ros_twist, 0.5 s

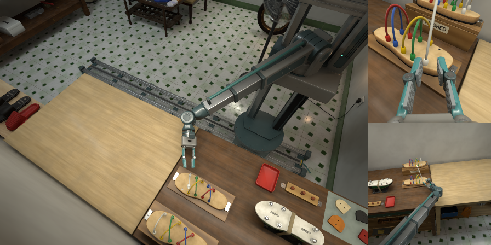R 833 -230 74, 81 53 -24, 58 -80 19, 25. Base. Camera 1109 -62 947, -45 -31 -84, -55 84 -1

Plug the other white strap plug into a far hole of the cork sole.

twist: {linear: {x: 0.042, y: -0.019, z: 0.092}, angular: {x: -1.15, y: -1.23, z: 0.66}}
gripper: {position: 0.042}
cmd_vel: {linear: {x: 0.000, y: 0.000}, angular: {z: 0.000}}
